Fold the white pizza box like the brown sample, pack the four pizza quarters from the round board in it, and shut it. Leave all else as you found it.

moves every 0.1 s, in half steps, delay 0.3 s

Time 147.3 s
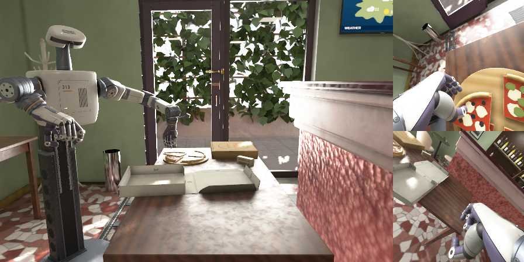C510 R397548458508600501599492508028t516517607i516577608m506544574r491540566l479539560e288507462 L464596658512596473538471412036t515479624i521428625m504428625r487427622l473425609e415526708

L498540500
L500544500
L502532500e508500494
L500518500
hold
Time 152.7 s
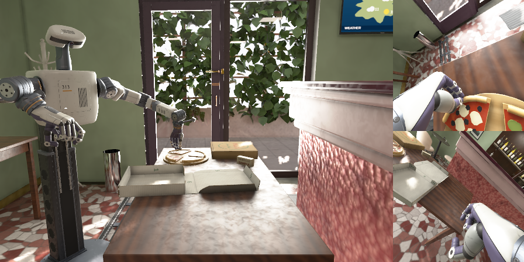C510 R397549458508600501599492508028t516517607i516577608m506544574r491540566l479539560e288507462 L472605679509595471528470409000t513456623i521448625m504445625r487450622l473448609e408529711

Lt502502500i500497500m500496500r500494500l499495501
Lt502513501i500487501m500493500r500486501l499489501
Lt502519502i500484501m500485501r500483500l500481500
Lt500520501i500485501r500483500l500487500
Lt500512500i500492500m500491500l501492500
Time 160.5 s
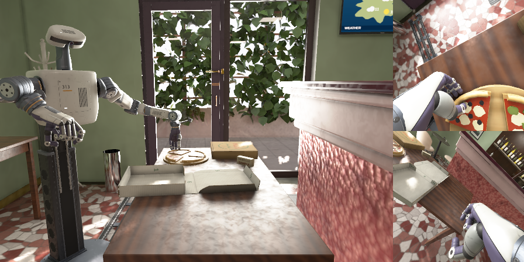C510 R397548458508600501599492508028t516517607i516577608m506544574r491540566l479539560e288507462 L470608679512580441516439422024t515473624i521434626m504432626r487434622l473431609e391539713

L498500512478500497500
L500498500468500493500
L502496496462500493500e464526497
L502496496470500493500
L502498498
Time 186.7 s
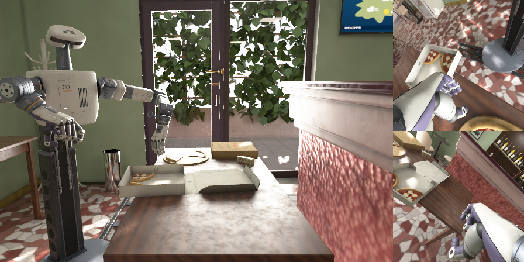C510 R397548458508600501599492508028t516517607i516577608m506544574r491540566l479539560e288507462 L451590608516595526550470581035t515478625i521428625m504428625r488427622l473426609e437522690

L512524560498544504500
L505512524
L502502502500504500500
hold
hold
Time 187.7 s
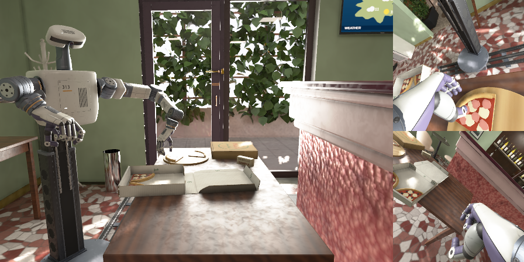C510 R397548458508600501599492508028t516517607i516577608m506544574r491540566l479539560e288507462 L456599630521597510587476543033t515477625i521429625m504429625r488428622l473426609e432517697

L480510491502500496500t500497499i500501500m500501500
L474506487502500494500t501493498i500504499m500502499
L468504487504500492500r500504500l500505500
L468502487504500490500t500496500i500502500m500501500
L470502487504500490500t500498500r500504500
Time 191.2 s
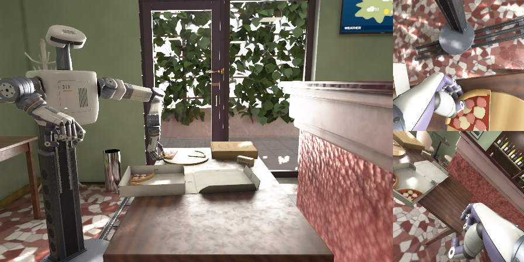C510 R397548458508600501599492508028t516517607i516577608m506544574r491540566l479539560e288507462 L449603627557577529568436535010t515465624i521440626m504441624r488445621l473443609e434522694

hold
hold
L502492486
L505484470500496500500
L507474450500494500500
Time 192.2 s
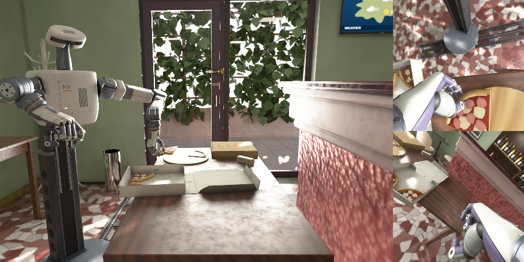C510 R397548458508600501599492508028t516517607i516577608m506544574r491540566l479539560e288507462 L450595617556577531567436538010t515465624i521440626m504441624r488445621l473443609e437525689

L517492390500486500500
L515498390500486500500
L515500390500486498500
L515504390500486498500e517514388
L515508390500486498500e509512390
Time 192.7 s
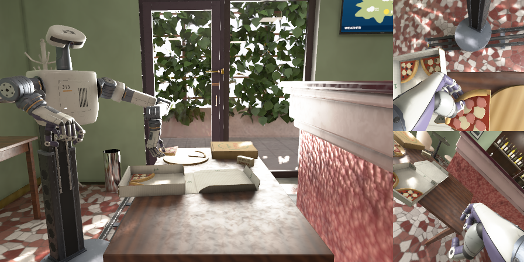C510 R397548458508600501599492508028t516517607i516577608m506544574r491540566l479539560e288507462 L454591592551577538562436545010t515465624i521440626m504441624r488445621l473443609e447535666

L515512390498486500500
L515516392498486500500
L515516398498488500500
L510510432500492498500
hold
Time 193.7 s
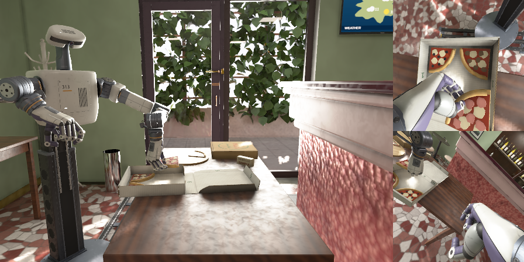C510 R397548458508600501599492508028t516517607i516577608m506544574r491540566l479539560e288507462 L459594554544576547553435555009t515465624i521440626m504441624r488445621l473443609e449541623

L504548506486500514500
L506560510481500517500
L508552510479500517500
L506544508484500516500
L504532504488500512500
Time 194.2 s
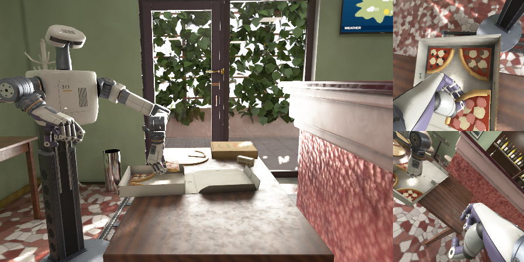C510 R397549458508600501599492508028t516517607i516577608m506544574r491540566l479539560e288507462 L460600555540581542556442559009t515465624i521440626m504441624r488445621l473443609e448544626

L502518500494500506500
hold
hold
hold
L500500500t501493498i500506498m500502500
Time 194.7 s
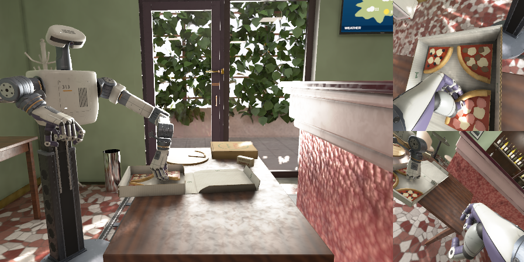C510 R397548458508600501599492508028t516517607i516577608m506544574r491540566l479539560e288507462 L461609556532589533561454564009t515465624i521440626m504441624r488445621l473443609e446548632

L500498500t500499500i500499500m500500501
L500496500t500502500i500498500m500498500r500498500l500498500
L500492500500500502500t500504500i500496500m500496499r500495500l500495500
L500476500t500510499i500489499m500492499r500488500l500487500
L502458506500496500500t500511500i500489500m500490500
L515450530498474500500m500492501r500491500l501491500
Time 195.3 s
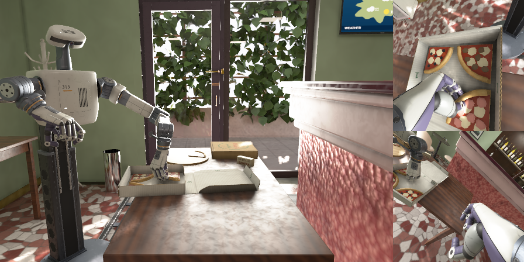C510 R397549458508600501599492508028t516517607i516577608m506544574r491540566l479539560e288507462 L461609556532589533561454564012t514467625i521439626m504440625r488445621l473443609e446548632

L530454561496448502500i500498500r500492500l500493500
L542458581496432504500
L542460583496430502500e503476590
L542464583496430502500
L540470581496430502500
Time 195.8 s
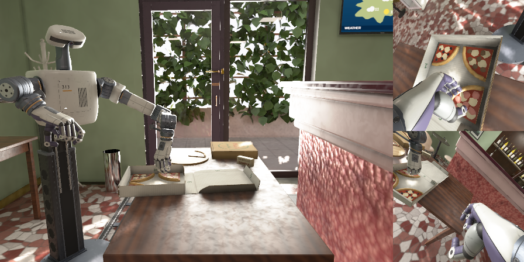C510 R397549458508600501599492508028t516517607i516577608m506544574r491540566l479539560e288507462 L464599564523590537546456577035t514478624i521428625m504429625r488429621l473427610e448545639

L540476581496430502500
L540480583496430500500
L540486585496432498500
L540490585496430498500
L540494585496430498500
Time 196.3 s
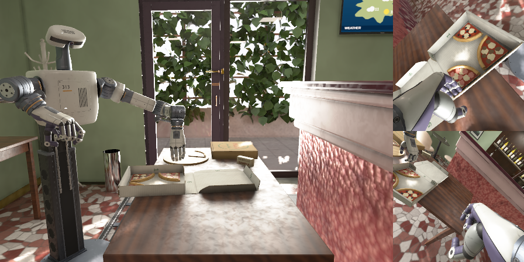C510 R397549458508600501599492508028t516517607i516577608m506544574r491540566l479539560e288507462 L473591584497592540494460591035t514479624i521428625m504428625r488427621l473425610e447540661

L538498585496430498500
L538500587496430498500
L538500585496430496500
L538500587496430496500
L536500585498432496500
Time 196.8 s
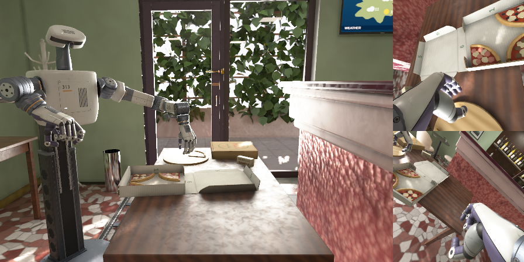C510 R397548458508600501599492508028t516517607i516577608m506544574r491540566l479539560e288507462 L482589605478593528442464573035t514479624i521428625m504428625r488427621l473425610e441533680

L536502587498430496500
L536504587498430494500
L535510589500430494500
L533512589500430496500
L534516585500430496500
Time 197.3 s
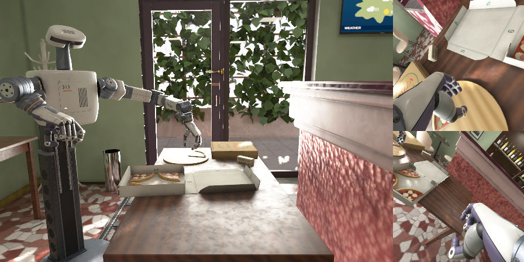C510 R397548458508600501599492508028t516517607i516577608m506544574r491540566l479539560e288507462 L490589626469595509409468528035t514479624i521428625m504428625r488427621l473425610e434524693

L534518587502430494500
L532522585502432494500
L532522587504430496500
L532524585502430496500
L530524577502436496500
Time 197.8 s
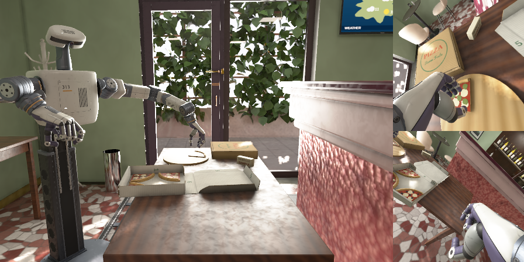C510 R397548458508600501599492508028t516517607i516577608m506544574r491540566l479539560e288507462 L499593647474596492408472471035t514479624i521428625m504428625r488427621l473425610e430517699

L521516551502458496500
L507506520502482498500
L500500502
hold
hold
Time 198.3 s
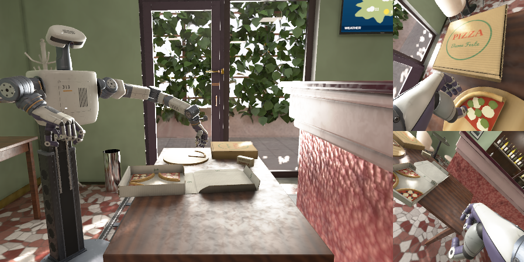C510 R397548458508600501599492508028t516517607i516577608m506544574r491540566l479539560e288507462 L506598664483597482432475431035t514479624i521428625m504428625r488427621l473425610e430519699

L502526504502498500500t501498500r500505500l499505500
L506550510502496498500t501492499i500503500m500502500e508520488
L504556508502496498500t501498500i500501500m500501500
L504536504t501493499i500504500m500502500
L498520500t500500501m500503500
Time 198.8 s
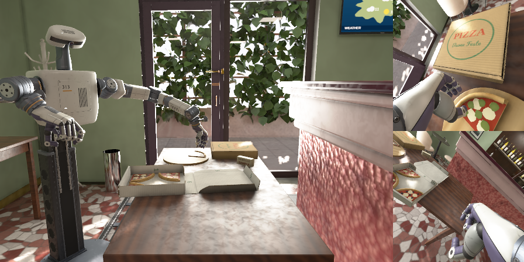C510 R397548458508600501599492508028t516517607i516577608m506544574r491540566l479539560e288507462 L506601664483597483433476430034t515477624i521428625m504428625r488430621l472428610e430520698

Lt500496499m500502499
Lt500490498i500506499m500504499
Lt499502500i500501500m500501500
Lt499504501i500499500
Lt499506502
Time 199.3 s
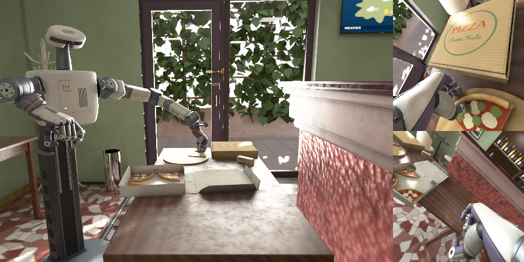C510 R396548458508600501599492508028t516517607i516577608m506544574r491540566l479539560e288507462 L506607665485597483434477429024t516471624i521433625m504432625r488432621l472430610e431523697

L500502500t499505501
Lt500497500i500504500m500504500r500504500l500506500
Lt500494500
Lt500494500i500504500m500505500r500504500l500506500
Lt500494500i500504501m500500499r500504500l500507500
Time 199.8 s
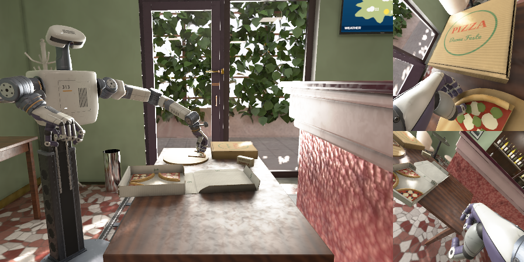C510 R397548458508600501599492508028t516517607i516577608m506544574r491540566l479539560e288507462 L506607665485597483434477429026t515474625i521433625m504433625r488432621l472430610e431523697

Lt500498499i500504500m500500499r500504500l500506500
Li500505500r500504500l501507500
Lt501494499i500503499m500502500r500504500l501500499
Lt501490498i500504498m500503500
Ll500497500
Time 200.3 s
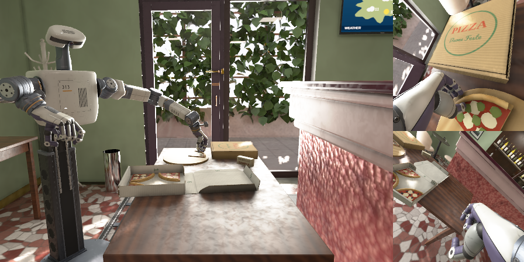C510 R396548458508600501599492508028t516517607i516577608m506544574r491540566l479539560e288507462 L506607665485597483434477429019t515471625i521439626m504434625r488439621l472441610e431523697

Lt501492498m500502500
hold
Ll500501500
hold
hold
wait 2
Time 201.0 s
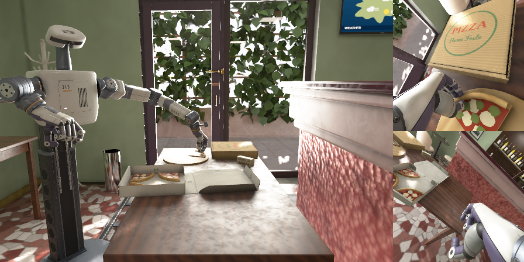C510 R396548458508600501599492508028t516517607i516577608m506544574r491540566l479539560e288507462 L506607665485597483434478429011t515465624i521441625m504436625r488443621l473441609e431523697

L496504502500496500500
L482504511500480500500
L467504521500466502500
L457504527500458502500
L455504527500456502500t499496499i500503499r500501500
L453504525502456500500
L457504519502462500500
L472504511502476502500
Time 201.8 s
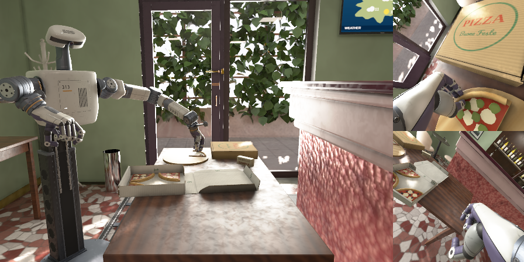C510 R397549458508600501599492508028t516517607i516577608m506544574r491540566l479539560e288507462 L501607668488597480448477418010t516464624i521441625m504437625r488443621l473441609e430520699

L488504504500490502500
hold
hold
Lt499497499
L500502500t500499500i500501500
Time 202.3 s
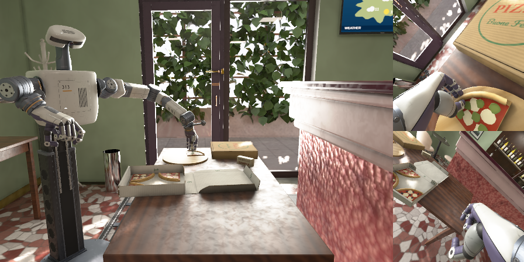C510 R396548458508600501599492508028t516517607i516577608m506544574r491540566l479539560e288507462 L494607672494597479470478407010t516464624i521441625m504437625r488443621l473441609e428517701

L500500500t500501500i500499500
L498494500t500503500i500497500m500497500r500497500l500497500
L498478500t500505500i500495500m500495500r500495500l500495500
L502460500500504500500t500511500i500490500m500491500r500489500l500486500
L518460493500518500500t500510500
L532472485498536502500i500494500r500490500l500491500
L541482481498546502500t499504500
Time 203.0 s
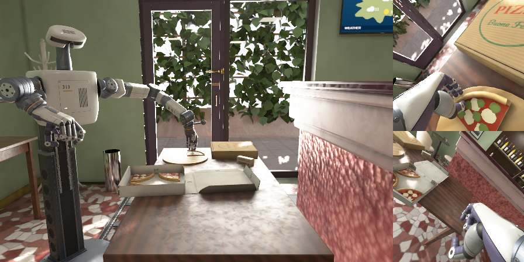C510 R397548458508600501599492508028t516517607i516577608m506544574r491540566l479539560e288507462 L494604672493597479471477407018t516468624i521437625m504434625r488440621l473437609e428516701

L540486483498546502500t499502501i500499501
L526490489498530500500
hold
hold
hold
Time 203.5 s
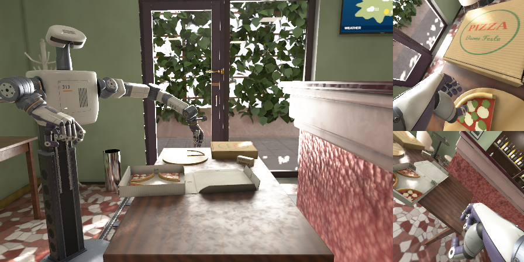C510 R397548458508600501599492508028t516517607i516577608m506544574r491540566l479539560e288507462 L501598669485597481444476421035t515478624i522428625m504428625r488428621l473426610e428515701

hold
L502524498502504498500t500494500i499506500m500505500r500504500l500504500
L502544496504508498500
L500548498t500494500i500505500m500505500r500504500l500504500
L502532502t500498499i500502499m501500500r500504500l500504500
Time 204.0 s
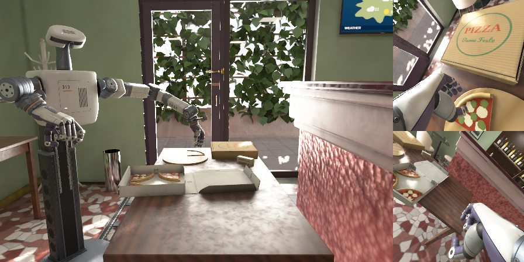C510 R397548458508600501599492508028t516517607i516577608m506544574r491540566l479539560e288507462 L502598668485597481442476422034t515478625i521429626m504428625r488428621l473426610e428515701

L508518510498500500500t501493499i500505499m500501500
L514508516496500502500t500499500i500502500
L519504523494500504500t500495499i500503500m500502500
L521504525492500506500t500502500i500498500m500502500
L523504527492500506500t500502500i500498500
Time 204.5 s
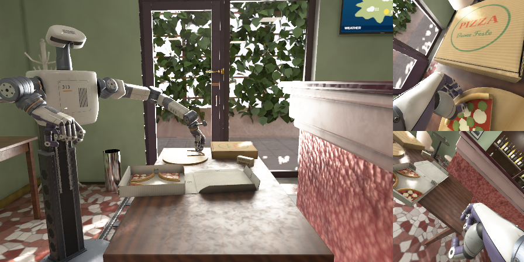C510 R397548458508600501599492508028t516517607i516577608m506544574r491540566l479539560e288507462 L503606669485597482439476424019t515469624i521437625m504433625r488434621l473432610e429520699

L523504527492500508500t500503501
L515506518486500512500
L506508508477500519500
L500508500473500521500
L500506498471500523500
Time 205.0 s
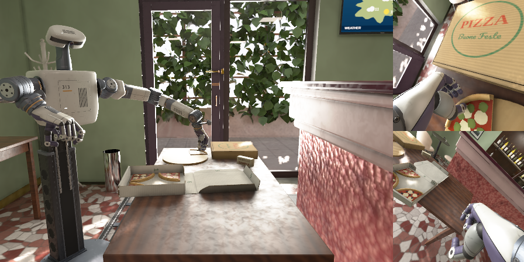C510 R397548458508600501599492508028t516517607i516577608m506544574r491540566l479539560e288507462 L508607675480595475441468426022t515472625i521436625m504435625r488435621l473433610e430522698

L498508498471500523500t500499500
L498508498473500521500
L500506498484500514500
hold
L498504498498500502500m500498501
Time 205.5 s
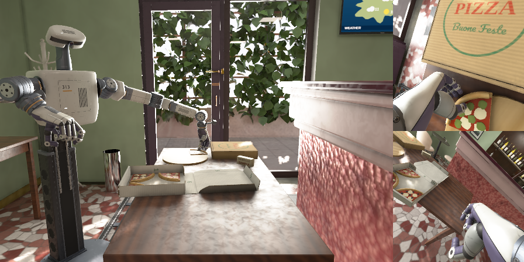C510 R397548458508600501599492508028t516517607i516577608m506544574r491540566l479539560e288507462 L507608674463581454449441437021t515472625i521436625m504435625r488435621l473433610e433528693

hold
Lm500497501
L496504498t500493500i500504500m500503501r500504500l499505500
L492506496500496500500
L492508496500494500500t500493499i500505500m500504500r500504500l500506500
Lt500499499i500505500m500500499r500504500l500506500
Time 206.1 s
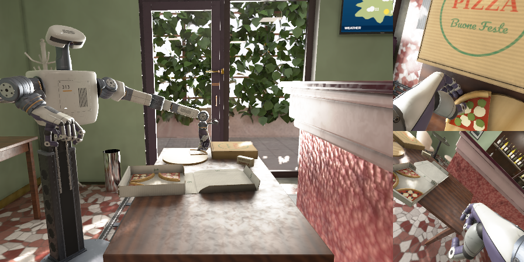C510 R396548458508600501599492508028t516517607i516577608m506544574r491540566l479539560e288507462 L507608674460576450452436441020t515472625i521436625m504437625r488435621l473433610e435531690

Lt500492498i500503499m500501500r500506500
Lt501485495i500505497m500502499
Lt502479493i500507497m500503499
Li499508497
Lt501483494i499509497
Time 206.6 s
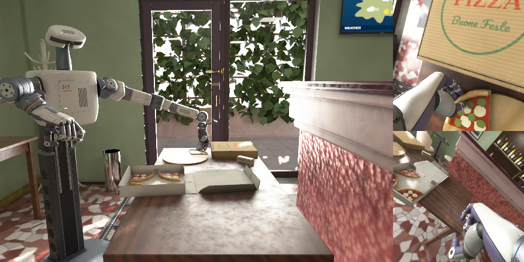C510 R396548458508600501599492508028t516517607i516577608m506544574r491540566l479539560e288507462 L506609673461576449453436439013t515468625i521440626m504441625r488442621l472442610e434530691

Lm500504499
Li500510497
L498502500
L498492500
L500480500
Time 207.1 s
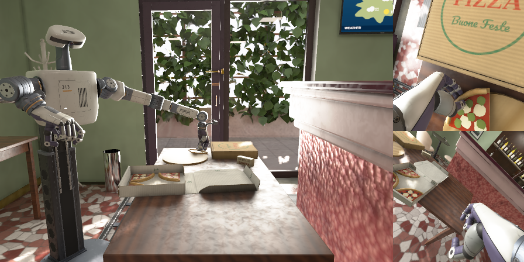C510 R396548458508600501599492508028t516517607i516577608m506544574r491540566l479539560e288507462 L506609673461576449453435439010t515465624i521439625m504440625r488445621l472442610e434530691

L500460500
L500450500t501485495m500505497
L500462500
hold
hold
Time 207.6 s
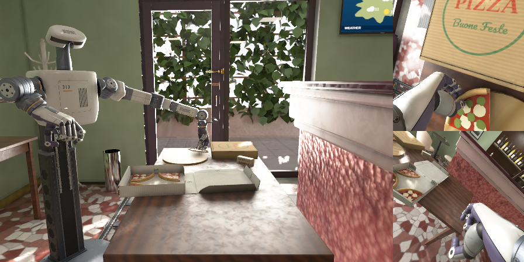C510 R397548458508600501599492508028t516517607i516577608m506544574r491540566l479539560e288507462 L506605673461576449454435439010t515464624i521439625m504440626r488445621l472442610e433528692

hold
L500500500
L498498498
L496494486
L493492472
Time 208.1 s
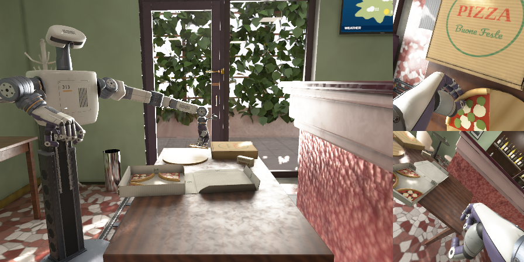C510 R397548458508600501599492508028t516517607i516577608m506544574r491540566l479539560e288507462 L506601673461576449453436439009t515464624i521439625m504440625r488445621l472442610e433526694

L489486454500502500500e502488504
L486482442e502486504
L484478432500502500500e502488502
L480478427500502500500
L480478421500504500500
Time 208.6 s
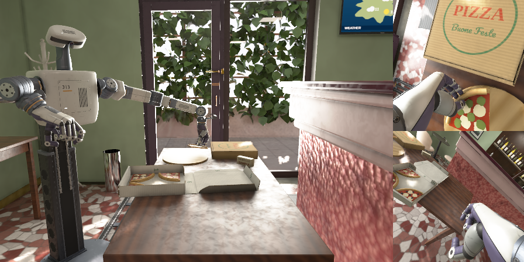C510 R397548458508600501599492508028t516517607i516577608m506544574r491540566l479539560e288507462 L505599668461577449453436439009t515464624i521439625m504440625r488445621l472442610e433525694

L480480415
L477482403
L475484395500502502500
L473488389500504502500
L473490387498504500500
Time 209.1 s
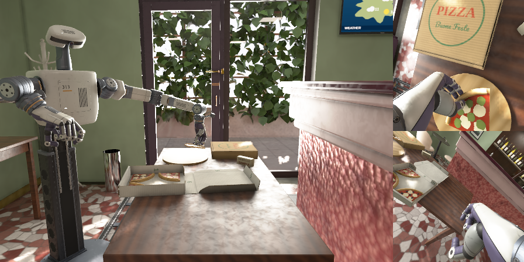C510 R397548458508600501599492508028t516517607i516577608m506544574r491540566l479539560e288507462 L500594650460577450452436440009t515464624i521439625m504440625r488445621l472442610e433523694

L473494387498504500500
L473496387i499511496m501505498
L473498387500504502500
L471500387
L473500387500504500500e526528433
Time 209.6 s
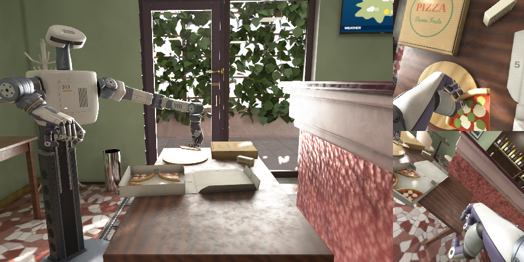C510 R397548458508600501599492508028t516517607i516577608m506544574r491540566l479539560e288507462 L494591623459577451450436442009t515464624i521439625m504440625r488445621l472442610e438530686

L473500387e524526429
L473500389500504500500e522524425
L471502389498504500500e520524419
L473504387
L473506389500502500500
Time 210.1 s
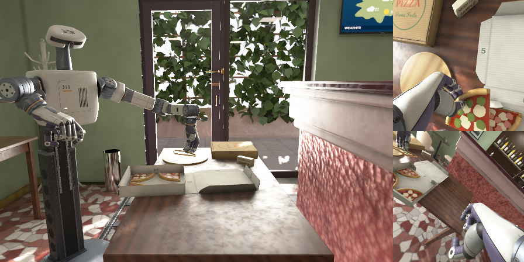C510 R397548458508600501599492508028t516517607i516577608m506544574r491540566l479539560e288507462 L487591595457577452449436443009t515464624i521439625m504440625r488445621l472442610e444538670

L473506387500504500500
L471508389
L473508387498502500500
L473510389500502500500
L473510389500504500500
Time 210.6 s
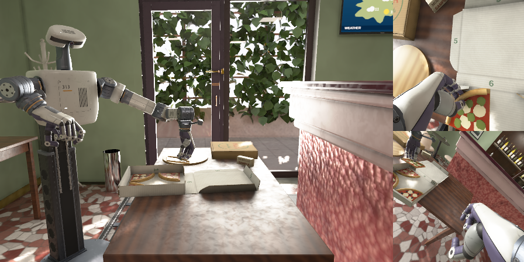C510 R397548458508600501599492508028t516517607i516577608m506544574r491540566l479539560e288507462 L481592567456577454447436444009t515464624i521439625m504440625r488445621l472442610e448544648

L473508397
L482506431e494492440
hold
hold
hold
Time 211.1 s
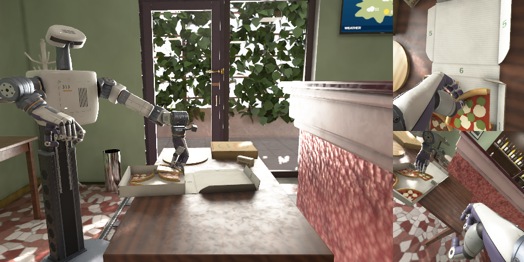C510 R397549458508600501599492508028t516517607i516577608m506544574r491540566l479539560e288507462 L474594540454576455446435446009t515464624i521439625m504440625r488445621l472442610e447546623

hold
hold
L500524496506500492500
L500548494512500486500
L496560492517500482500
